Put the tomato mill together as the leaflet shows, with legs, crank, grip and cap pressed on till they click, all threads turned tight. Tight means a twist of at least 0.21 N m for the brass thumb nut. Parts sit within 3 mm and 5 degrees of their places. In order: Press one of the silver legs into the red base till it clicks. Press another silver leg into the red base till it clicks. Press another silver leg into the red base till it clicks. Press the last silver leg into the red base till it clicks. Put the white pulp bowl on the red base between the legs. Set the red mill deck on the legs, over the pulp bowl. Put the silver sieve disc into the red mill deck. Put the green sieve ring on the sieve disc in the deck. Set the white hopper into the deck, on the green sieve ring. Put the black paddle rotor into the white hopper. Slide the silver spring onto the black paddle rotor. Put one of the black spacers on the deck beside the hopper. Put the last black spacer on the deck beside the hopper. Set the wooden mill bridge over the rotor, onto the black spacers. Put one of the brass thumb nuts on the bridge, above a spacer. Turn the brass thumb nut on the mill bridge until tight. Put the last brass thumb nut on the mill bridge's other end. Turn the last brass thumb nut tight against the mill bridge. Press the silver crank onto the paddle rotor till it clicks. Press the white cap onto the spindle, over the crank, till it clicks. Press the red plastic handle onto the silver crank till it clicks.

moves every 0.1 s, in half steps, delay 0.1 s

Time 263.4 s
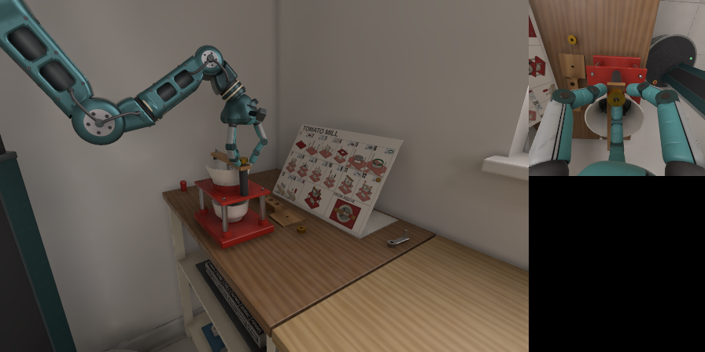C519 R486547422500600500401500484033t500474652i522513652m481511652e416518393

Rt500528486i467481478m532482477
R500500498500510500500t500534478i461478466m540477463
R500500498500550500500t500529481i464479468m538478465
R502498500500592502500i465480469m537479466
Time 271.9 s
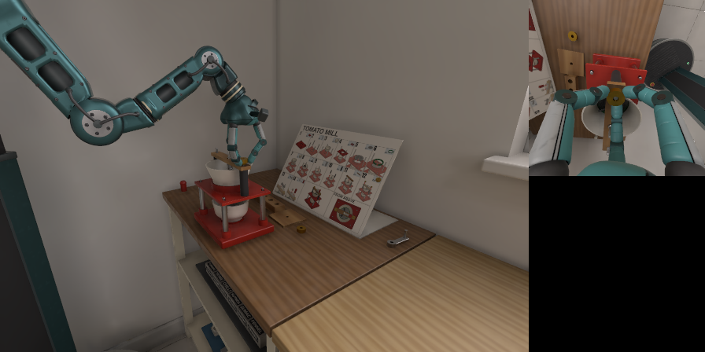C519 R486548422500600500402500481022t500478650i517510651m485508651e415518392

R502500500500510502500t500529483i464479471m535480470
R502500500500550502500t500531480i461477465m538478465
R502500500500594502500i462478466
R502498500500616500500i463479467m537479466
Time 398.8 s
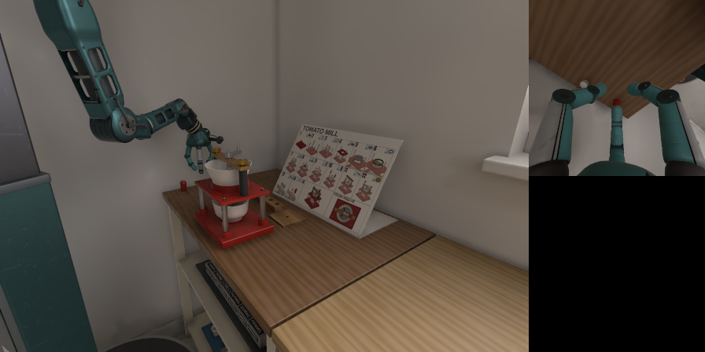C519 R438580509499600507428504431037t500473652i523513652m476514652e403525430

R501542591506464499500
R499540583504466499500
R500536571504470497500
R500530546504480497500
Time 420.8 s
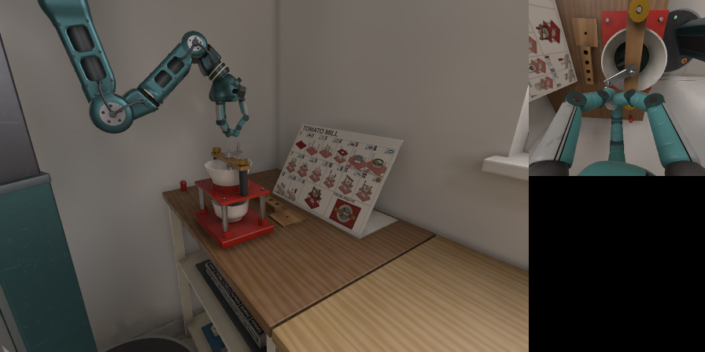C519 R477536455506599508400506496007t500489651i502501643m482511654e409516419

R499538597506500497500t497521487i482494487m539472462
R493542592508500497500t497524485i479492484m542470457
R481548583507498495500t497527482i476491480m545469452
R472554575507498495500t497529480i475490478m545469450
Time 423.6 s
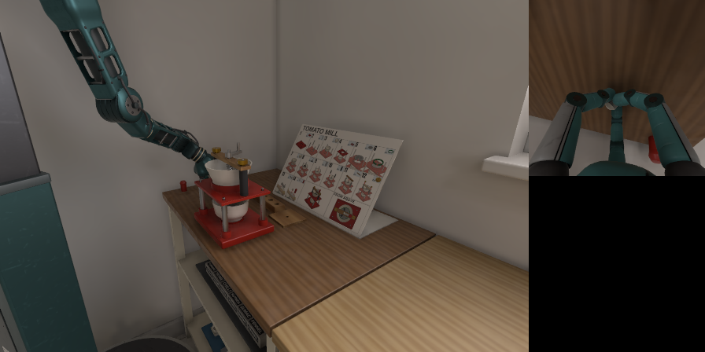C519 R450602503513597522401514495007t500489651i502501643m482511654e406513436

Rt498519488i483498489m537469463
Rt498519488i483498489m537469463
R500500500t498519489i483498489m537469463
Rt498519489i483498489m537469463
Rt498516491i485500491m528472475
Rt498512494i490502496m522475481
Rt499510495i493503499m519478485
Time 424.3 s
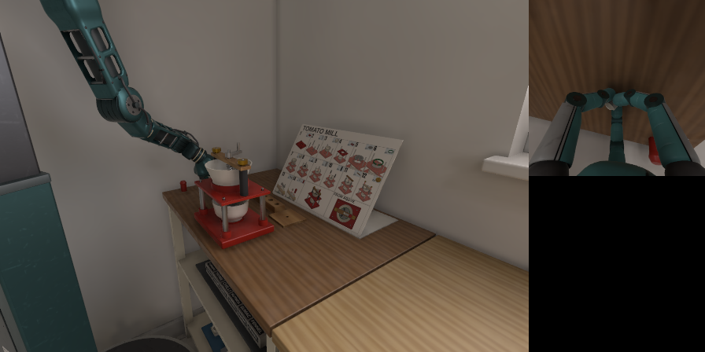C519 R450602503513597522401514495007t500489651i502501643m482511654e406513437

Rt499508496i496504501m517481487
Rt499507497i498504502m515483489
R500502500t499506497i499504502m514485490
Rt499505497i500504501m513486491
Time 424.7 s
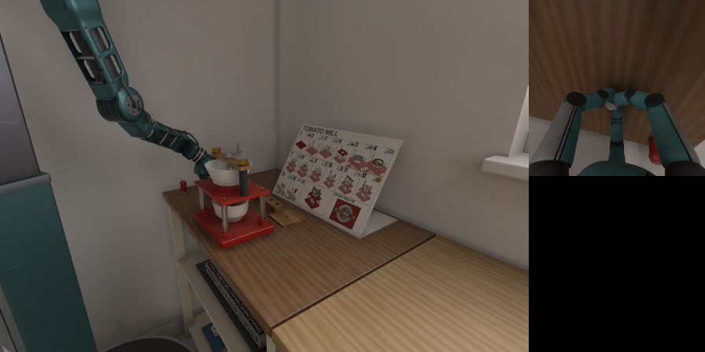C519 R450602503513597522401514495009t500488651i503502645m481511654e406513437

Ri499503501m513487492
Rt499504498i499503501m512487493
Rt499504498i500503501m511488493
Ri500502501m511488493
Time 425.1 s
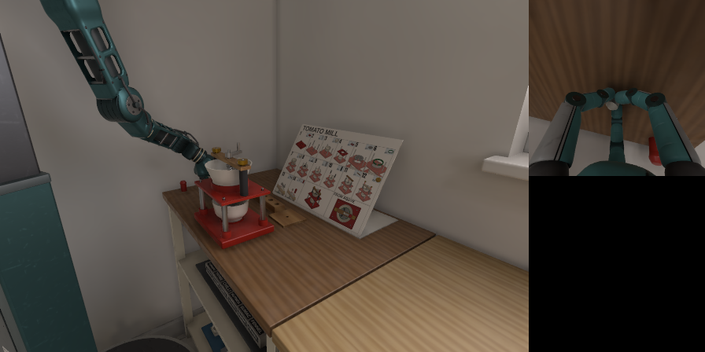C519 R450602503513597522401514495010t500488651i505503646m481511654e406513437

R500502500i500502501m511489494
R500504500i499502501m511489494
R500504500i499501500m510489494
Ri497500499m511489494
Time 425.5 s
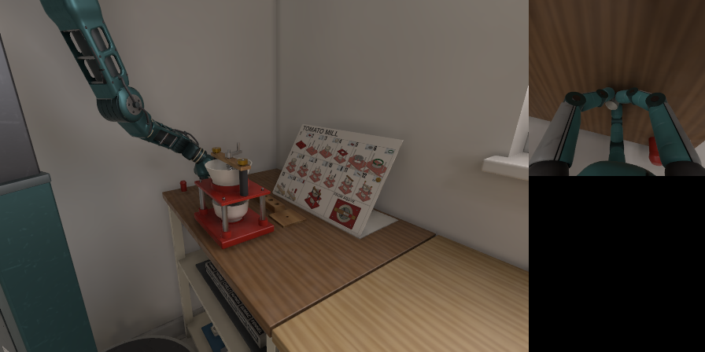C519 R449602503513597522401514495011t500487652i506504647m482511653e406513437

R500504500500500500500t499507497i496499498m512488493
Ri494499497m513487493
Rt500506497i496499498m510491495
Rt500502499i499500500m503497499
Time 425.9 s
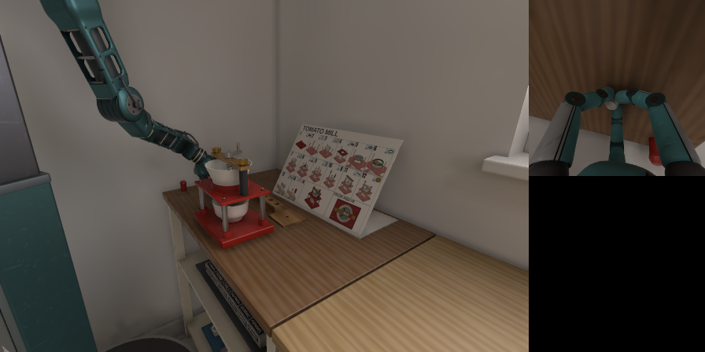C519 R449603503513597522401514494010t500486652i505503646m482510653e406513437

Rt500499500i501501501m499500500
R500500500498500500500t500499500i502501501m499501500
R500498502494500503500t500501499i501500500
R501496504494500503500t500500499i501501500
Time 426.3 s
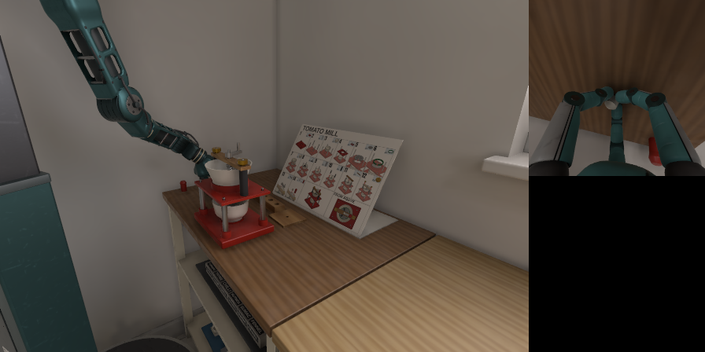C519 R450602503512597522401514494013t500485652i506504647m481511653e406513437

R501494504494500503500t500498500i502501500m498501500
R500494502492500503500t500490500i509505502m494503499
R503494504493500505500t500494500i507504503m498501499
R500496502493500505500t500492500i512507504m495503499
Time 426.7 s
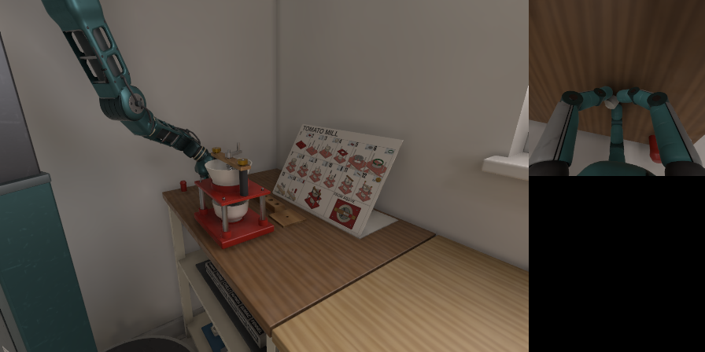C519 R449601503510598517401511494023t500479652i511506648m477513653e407512440

R500494502492500503500t500496500m499501500
R500492502492500503500t500494500i510506502m497502500
R501488504491500505500i507504501m499500500
R503476504487500508500i504503501
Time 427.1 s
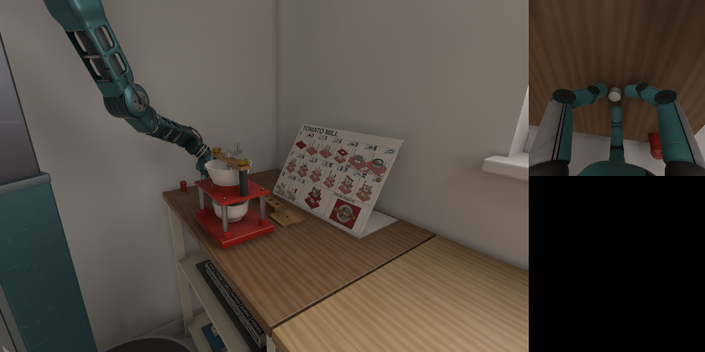C519 R449600503507599511401507493038t500473652i522513651m475515652e408511443

R503464504485500508500i502501501
R502464502487500508500
R500472502489500508500
R500486502
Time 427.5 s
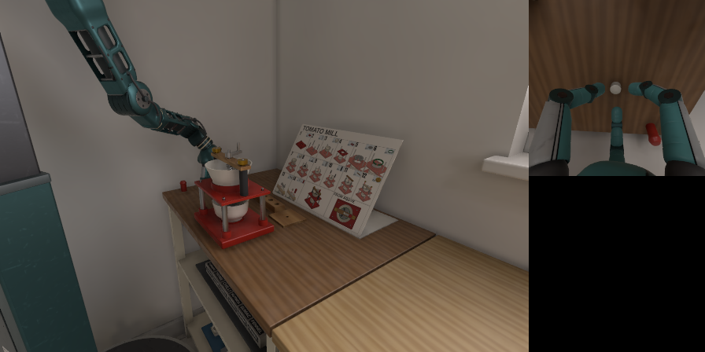C519 R450594504502600503400502493042t500471652i525515652m474515652e409510445

hold
hold
hold
hold
R502508502t500501500i498499499m502499499
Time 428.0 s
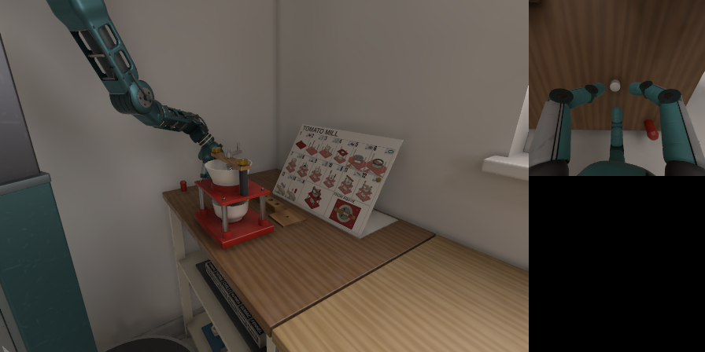C519 R450592504500600500400500493042t500471652i525515652m474515652e410509446

R503518504t500506498i492495497m508495497
R503534504t500501500i498499500m502499500
R502544502t500505499i494496498m506496498
R502538502t500499502i502501502m498501502
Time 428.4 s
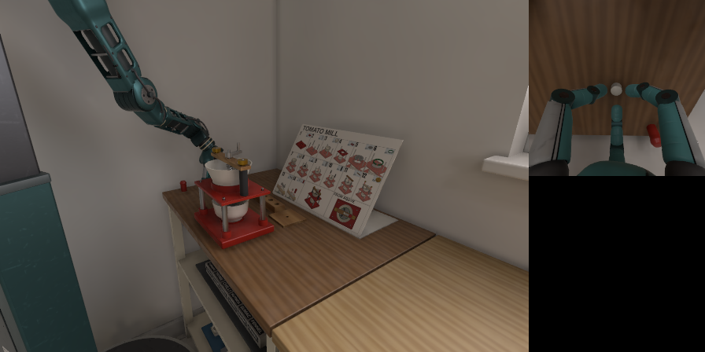C519 R450598504500600500400500493034t500474651i521512651m479512651e411507449

R500526502t500502501i498499501m502499501
R500512500t500503501
Rt500505500i497498500m503498500
Rt500505500i496498500m504498500
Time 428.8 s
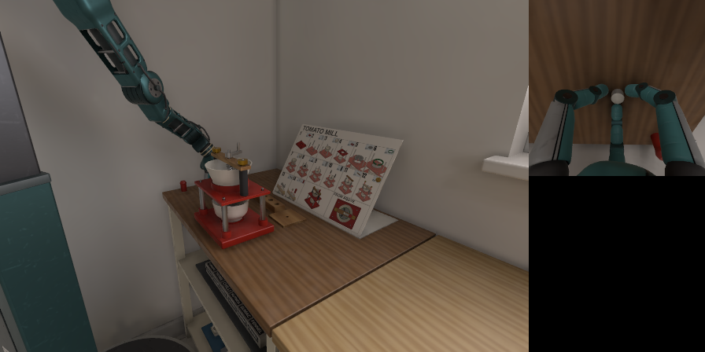C519 R450602505500600500400500493028t500478652i519511652m481511652e414503456

Rt500505500
Rt500505500i497498500m504498500
Rt500505500i496498500m504498500
Rt500505500m504498500
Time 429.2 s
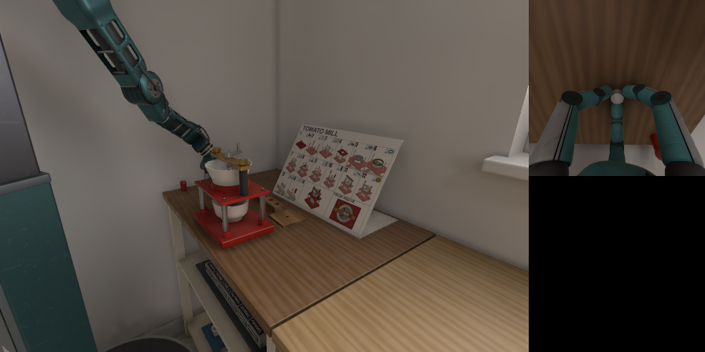C519 R450602505500600500400500493019t500483652i516509652m484509652e414503456

Rt500500499i499499500m499500500
R500488500t500506497i492496496m508495496
R500472500t500512493i484491490m516491490
R502450498t500517491i479488486m522488486
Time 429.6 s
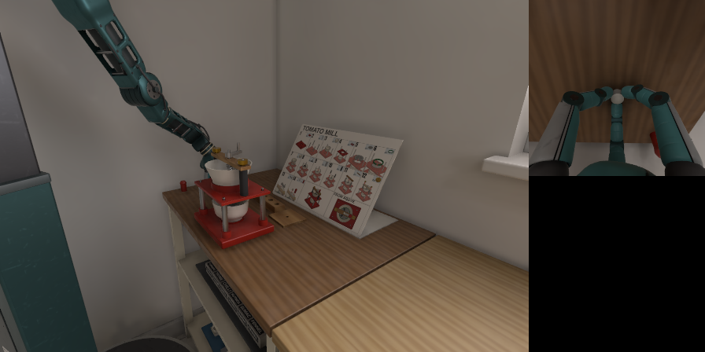C519 R451600505500600500400500493016t500485652i514508652m485508652e413504454

R503432495i480489487m520488487
R512422488i481489488
R523418479500502500500t500514493
R538418466500504500500
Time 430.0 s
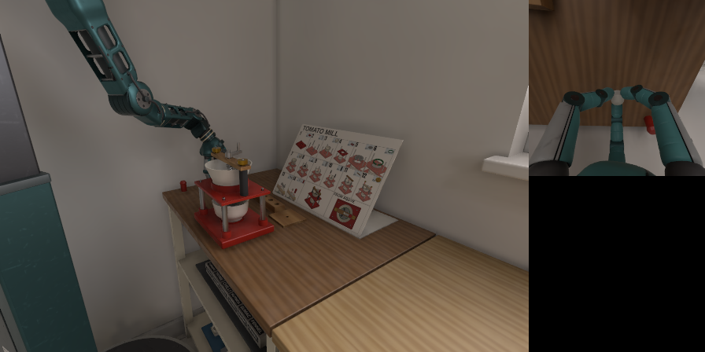C519 R452586503500600500400500493013t500486651i513508651m486508651e410510444

R549416457
R558416450498504500500
R557416448
R555418446500504500500
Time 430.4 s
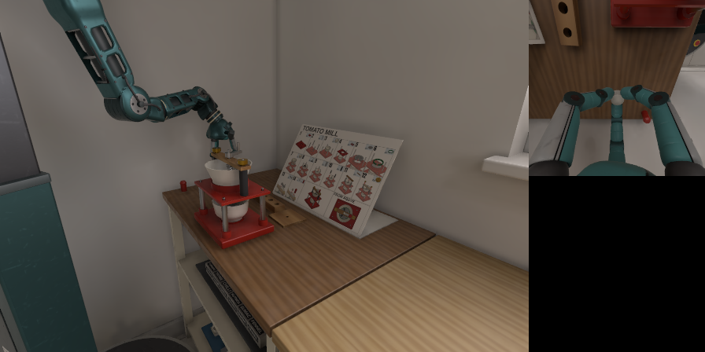C519 R463568494500600500400500496013t500486651i513508651m486508651e411512437

R551420444500504500500
R544424439498504500500
R537428434498504500500
R530434427498504500500
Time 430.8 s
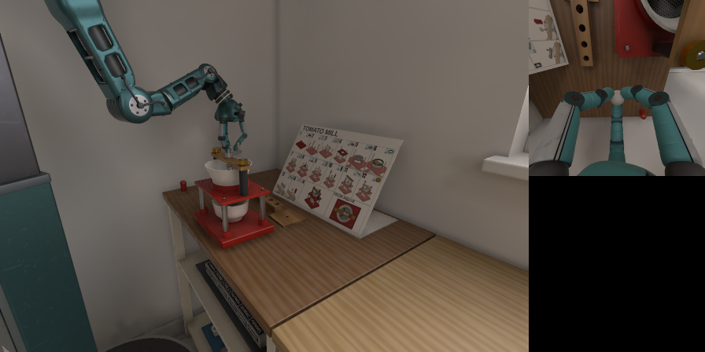C519 R473549479500600500400500499013t500486651i513508651m486508651e415513432

R521440420500504500500
R510448412500504500500
R499454403498506500500
R492458400498506500500
